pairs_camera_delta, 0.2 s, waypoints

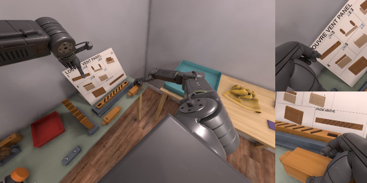R -15 -29 772, -40 88 28, -81 -47 34, 38, tips 14 13 104, 16 65 105, 3 63 105, -11 62 102, -24 60 92. L -278 -98 440, 0 64 77, 65 58 -48, 81, tips 13 10 103, 18 -89 104, 3 -90 105, -11 -90 102, -24 -88 86. Base. Head -41 50. Camera 1435, 0 -64 -77

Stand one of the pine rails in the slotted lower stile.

R: position x=-8 y=-22 z=-17 rotation rx=+9.4 ry=-5.2 rz=-4.8 grip=-15 thumb thumb_x=+3 thumb_y=+46 thumb_z=-21 index index_x=+1 index_y=-28 index_z=-9 middle middle_x=+1 middle_y=-16 middle_z=-4 ring ring_x=+1 ring_y=-6 ring_z=-2 little little_x=+1 little_y=-3 little_z=+0 | base forward=+0 left=+0 turn_left=+0.0
